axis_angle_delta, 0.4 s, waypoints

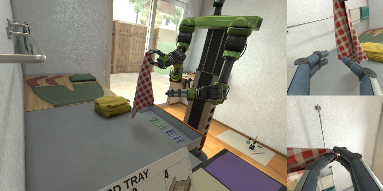R 703 74 1301, 95 -1 32, -32 0 95, 0, tips 0 -4 146, 12 3 148, -12 2 147. L 632 202 1111, 85 -53 -9, -52 -76 -39, 32, tips 0 25 145, 12 -24 147, -12 -25 146. Base. Camera 1238 724 1382, -59 -72 -36, -80 59 12

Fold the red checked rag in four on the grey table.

right position: 2.9 -0.8 -2.3; rotation: -0.23 0.97 0.01 2.2; thumb: 0.0 3.3 -2.3; index: 0.0 -2.8 -1.7; middle: 0.0 -2.5 -1.5
left position: -1.1 0.5 -1.9; rotation: -0.16 0.46 0.87 4.8; gripper: 3.2; thumb: 0.0 0.0 0.0; index: 0.0 0.0 0.0; middle: 0.0 0.0 0.0
